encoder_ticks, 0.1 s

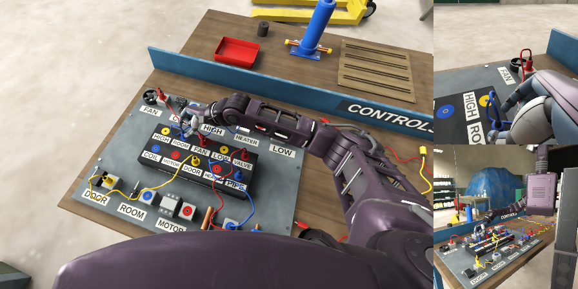R joints 49 28 -74 100 58 -39 47, 441 100 91, -31 54 -78, 86 51 1, 16, tips 13 20 104, 13 60 105, 6 37 62, -8 34 56, -18 33 50. Torso joints 726. Base. Head 0 62. Camera 115 -2 608, 47 0 -88, 0 -100 0
2605,2364,1208,3184,2713,1599,2580,16,13,20,104,13,60,105,6,37,62,-8,34,56,-18,33,50,726,0,0,2048,2047,2754

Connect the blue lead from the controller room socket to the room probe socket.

2637,2393,1225,3216,2752,1572,2579,16,13,20,104,13,59,105,6,37,62,-8,34,56,-18,33,50,726,0,0,2048,2049,2753
